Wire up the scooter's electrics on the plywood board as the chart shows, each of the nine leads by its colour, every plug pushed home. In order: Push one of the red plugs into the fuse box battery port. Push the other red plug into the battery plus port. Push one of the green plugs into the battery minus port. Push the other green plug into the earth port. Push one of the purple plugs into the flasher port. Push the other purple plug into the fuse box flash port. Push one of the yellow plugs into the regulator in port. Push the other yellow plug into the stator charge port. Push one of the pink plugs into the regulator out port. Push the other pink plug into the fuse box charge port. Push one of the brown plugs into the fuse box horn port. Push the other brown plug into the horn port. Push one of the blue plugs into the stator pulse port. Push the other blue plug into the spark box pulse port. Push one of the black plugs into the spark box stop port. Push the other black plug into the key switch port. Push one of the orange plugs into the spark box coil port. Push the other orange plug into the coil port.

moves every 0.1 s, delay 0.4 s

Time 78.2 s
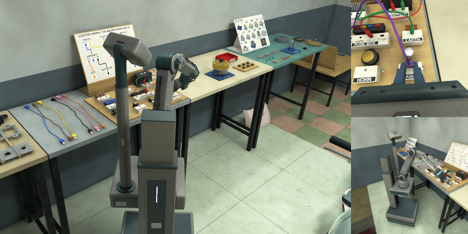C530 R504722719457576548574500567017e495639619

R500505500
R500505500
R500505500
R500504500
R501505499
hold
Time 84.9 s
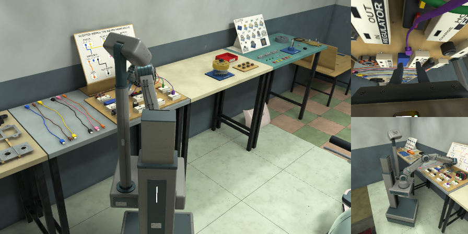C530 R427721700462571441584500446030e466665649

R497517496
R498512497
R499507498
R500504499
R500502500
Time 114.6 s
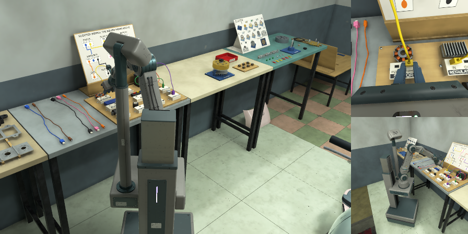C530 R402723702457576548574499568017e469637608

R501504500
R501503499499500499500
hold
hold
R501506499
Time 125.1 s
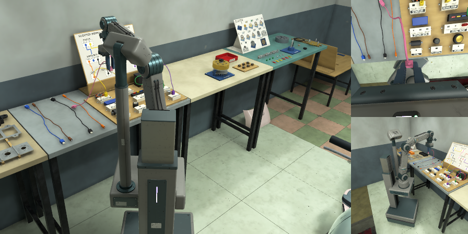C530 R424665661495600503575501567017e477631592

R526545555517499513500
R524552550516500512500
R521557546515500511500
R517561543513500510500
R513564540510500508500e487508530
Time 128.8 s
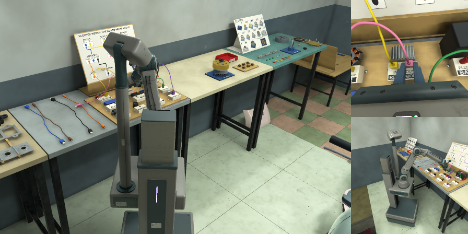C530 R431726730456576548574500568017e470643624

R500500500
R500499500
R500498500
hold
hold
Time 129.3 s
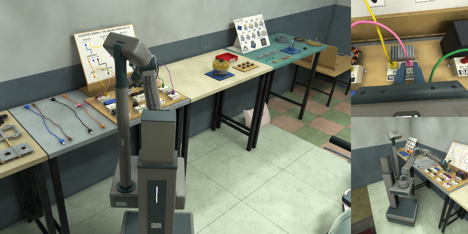C530 R431727730456577547574500568017e470644624

R500498500500500500510
R500498500500500500509
hold
hold
hold
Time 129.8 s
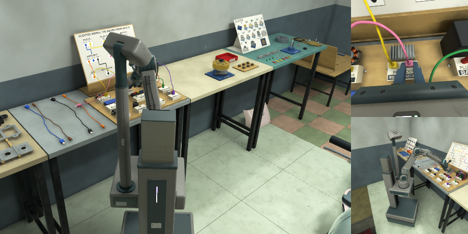C530 R431727730457577547574501568026e470644624

hold
R504494496
R508485491
R512466487498502501500
R512451486496505502504
R508437489494510505500
R501433491494513508500e501490475
R486439489495515512500
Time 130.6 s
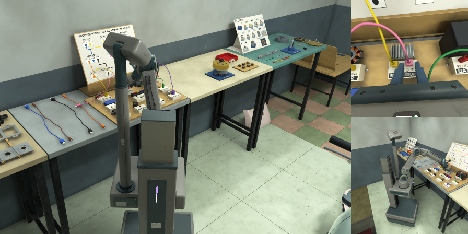C530 R433722727457577547574501568026e471641619

R470450482496515516500
R454465475493515521500
R444478469488515524500
R437490467481513526500
R436497465474511526500
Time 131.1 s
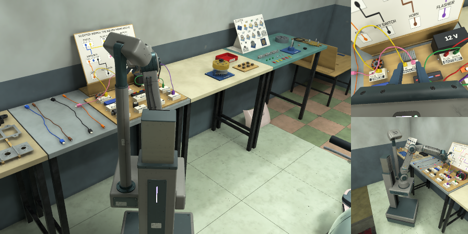C530 R433692721456576548584517551030e474635606

R438500467469508525500
R440501467466506523500
R443504469464505520500
R446508470463504516500
R452516474461504509500e472516524
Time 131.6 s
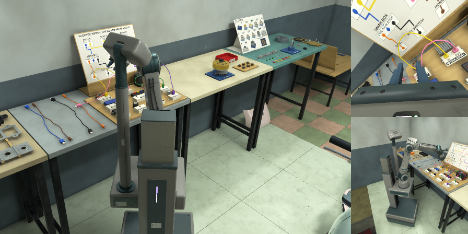C530 R404684704437568537577562517030e472634601

R460523478459504502500e467521528
R467531483459505495500
R474538487460507491500
R482547490461509488500
R488553493463510488500
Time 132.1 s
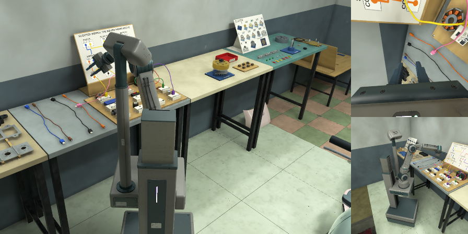C530 R378689689423564500560572464030e459641611

R495551497470509489500
R499544500477508492500
R500531500486506495500
R500520500493503497500
R500509500497501499500
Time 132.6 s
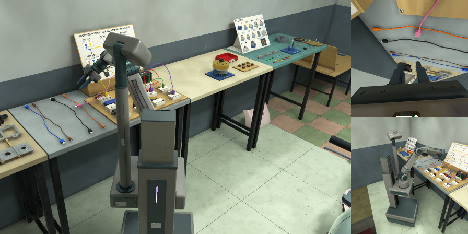C530 R367711683434567466560519422030e445656627

R501503500
hold
hold
hold
R498506499502502497500
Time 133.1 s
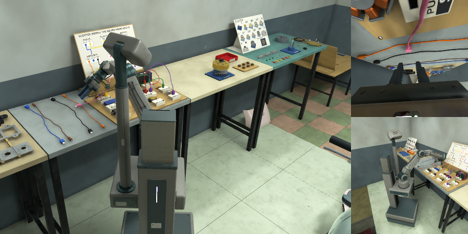C530 R367723683436564458555500416030e443661632

R496512497504503494500
R494518496506504491500
R494520497506505491500
R495518497504504493500e488500490
R497515498
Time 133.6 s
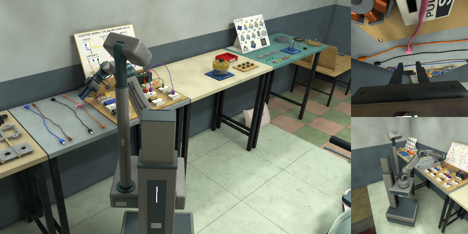C530 R367725682438568461553500415030e442660630

R498510499
R499506499
R499503499
hold
hold
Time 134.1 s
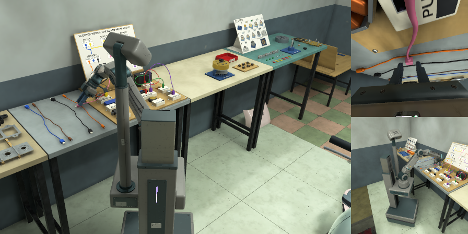C530 R364733681443575468549500413030e438661626

R500499500500500500470
hold
hold
hold
hold
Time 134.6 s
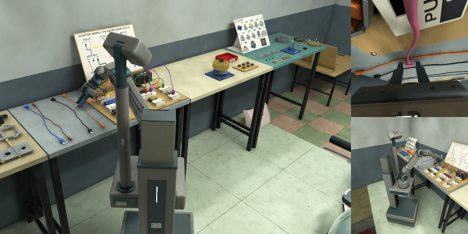C530 R364734681443575468549500413030e438661627

hold
R504492500503498501500
R508481500507496503500
R515464501517493506500
R521452501525490509500
R529445501533487509500
R536445501536486506500
R546450502536484498500
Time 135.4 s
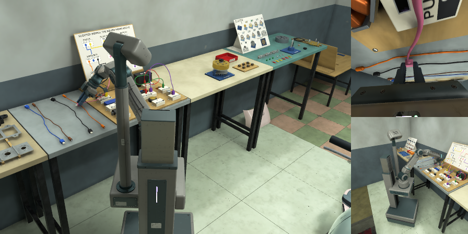C530 R366729681441575471552508415017e442655623

R555456502533483490500
R563468503526480481500
R569479504519478475500
R572490505512476473500e509497494
R574496505508473474500
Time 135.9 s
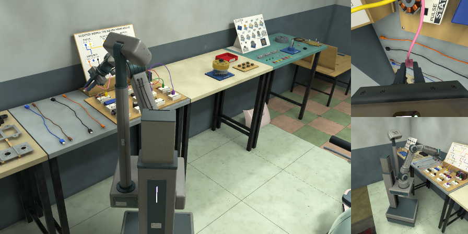C530 R384703682437578500567554449017e463637604

R574499504505471479500
R575501504504471485500
R575504504509471493500
R573507505516473500500
R566513506525477504500
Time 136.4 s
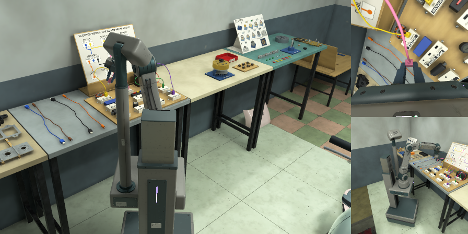C530 R419695685469595506595531499017e471634600

R553521507530480506500
R531533508531484505500
R512542511530487504500
R494545518523491501500
R483543526515495500500
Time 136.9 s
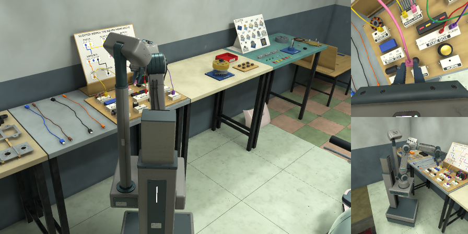C530 R454699689468593520585519548017e487631590

R476532530507498500500
R476519528503499500500
R481506521
R487503514
R494501507
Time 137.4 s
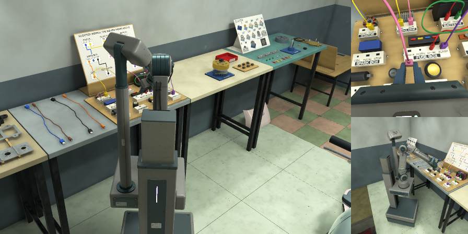C530 R455719698457577546574501567017e483632595

hold
hold
hold
hold
hold
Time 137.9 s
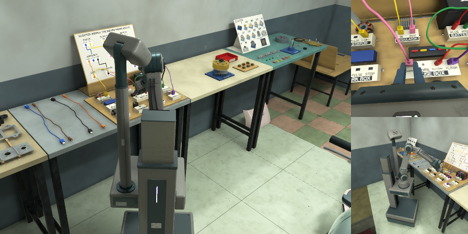C530 R448723705457577547574500567017e478634601

R499501500
R499503500500501500500e495500501
R500505500
R500505500
R501505500
R500505500
R500504500
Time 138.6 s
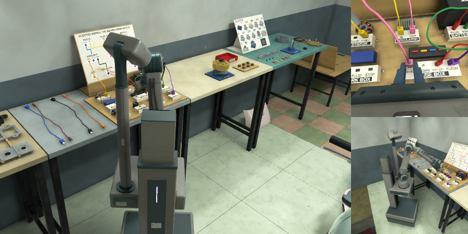C530 R447723705457577548574500567017e477634602

R500505500
hold
hold
hold
R499506500
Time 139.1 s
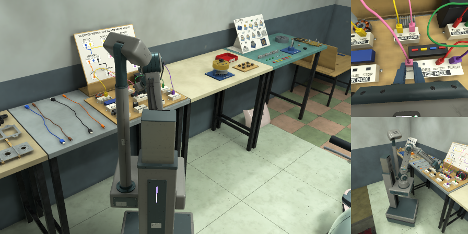C530 R448725705457576548574500567017e477634603

R499508500
R499510500
R499512500
R499512500
hold
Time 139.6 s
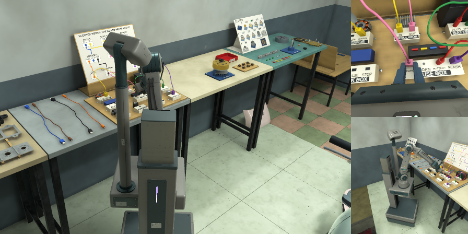C530 R448726705457576549575500567017e477634603

R499505500
R499502500
R499500500
R499498500
hold
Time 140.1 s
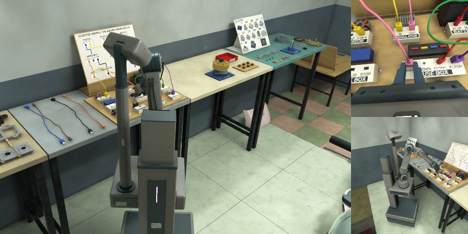C530 R448727705456575549575500567017e477634603

hold
R500500500500500500500
hold
hold
hold
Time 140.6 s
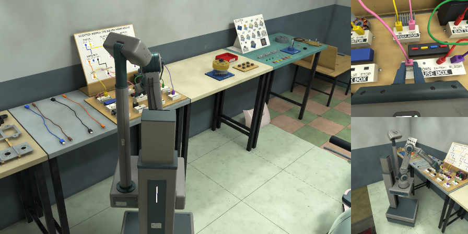C530 R448727705457577548575500567017e476634603

R500500500500500500510
R500500500500500500509
hold
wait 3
R503493496
R507484492
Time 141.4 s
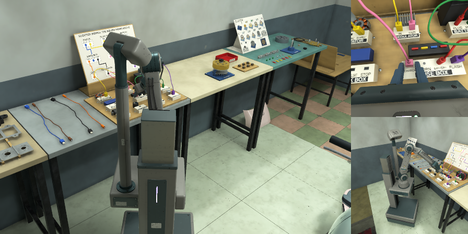C530 R448727705457577548574500567026e476634603

R512472486499500499500
R512466483497500498500
R504468482494500497500
R492475480490499495500
R475484469484499491500
R464490457479499486500
R458496449477500482500
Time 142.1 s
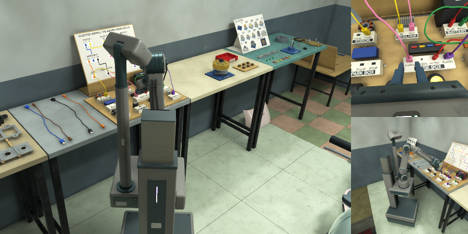C530 R452716700459579546574500567026e484631593

R456499447477499481500
R454500444481499482500
R454500444486499485500
R454501443491499489500
R454501444494499493500
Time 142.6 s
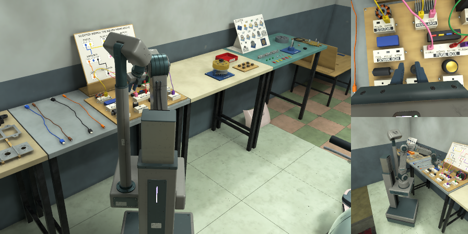C530 R438709680478596519574504567026e482631590

R454501444495499497500
R454500444494499500500
R455500444493499503500
R455500444492498506500
R455501445489497506500
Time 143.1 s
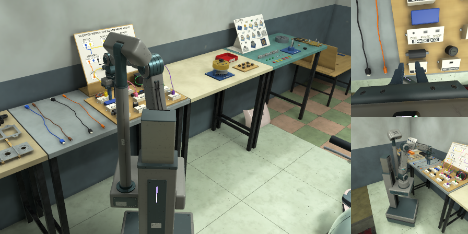C530 R416709651500600501574499567026e476631588

R455502445485496503500
R454505445479496493500e453512508
R456509446476495483500e431522513
R460517453477496474500
R467525461480497470500
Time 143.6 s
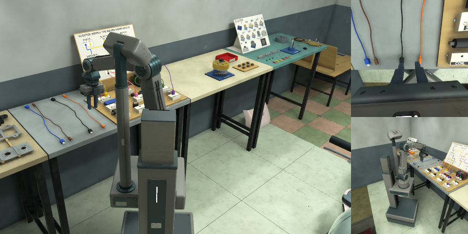C530 R395709622495599487571513569026e470632587

R479532474484499472500
R489536486488500476500
R497529496492500484500
R499519500495500491500
R500508500
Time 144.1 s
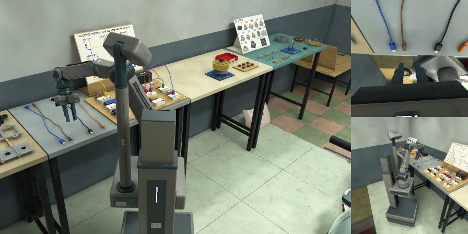C530 R376717598532584455572509568026e434649593

R500503500499500499500
hold
hold
hold
R502506498497500498500
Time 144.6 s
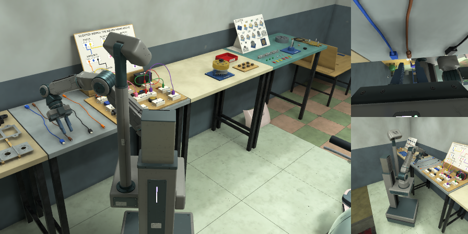C530 R375727596548571448573500568026e424658597

R503512497494501495500
R503516496494501494500
R503515496496500496500
R503511497
R502508499499500499500
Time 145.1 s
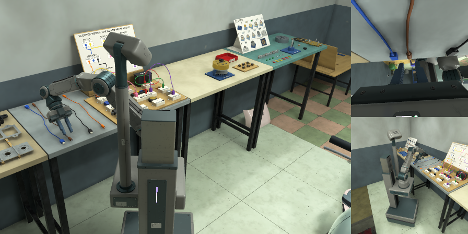C530 R375730595550567445574500568026e422660598

hold
R501501499
hold
R500499500500500501474
hold
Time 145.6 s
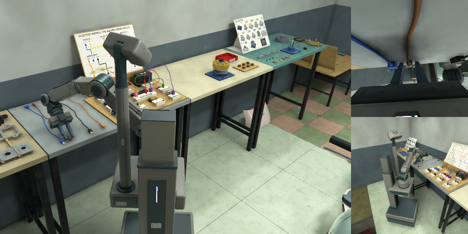C530 R376735594553562442574500568026e420663599

R500500500500500500500
hold
hold
hold
R497494505501500503500
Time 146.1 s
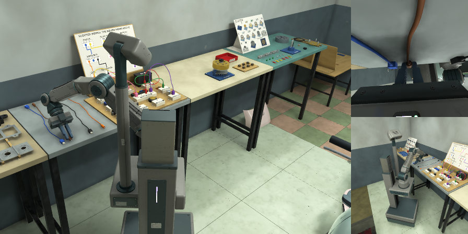C530 R376735594553563442574500568012e420662599

R493487511503500508500
R487476520508500518500
R483468527512501527500
R483464531515501534500
R487465532517502536500e550460485
R493467535519503536500
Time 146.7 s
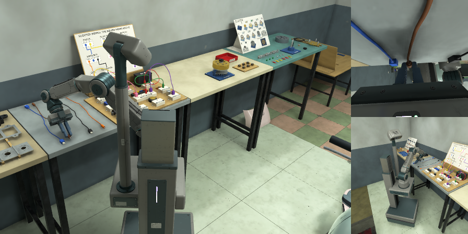C530 R373730598545571445573506568012e424659599

R501467539521504534500
R516470546522506524500
R531474550521507512500
R544484549515507498500
R553492545510506488500
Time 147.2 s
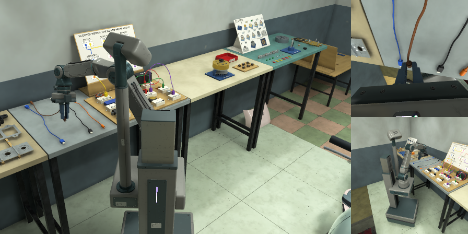C530 R367713615491595469565529570012e449640593

R558497541505505483500
R560499539502503482500
R561500539500502485500
R561501539498501488500
R561500538496501492500
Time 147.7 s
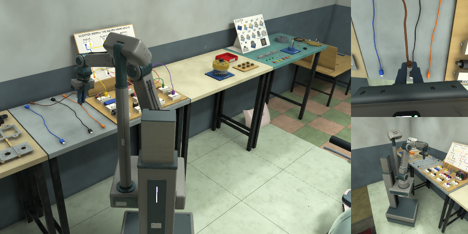C530 R388705639490599494572511569012e464634591

R561501538494501496500
R560501538494501501500
R561500539496501506500e509500511
R560500539501502511500
R560500538507503515500
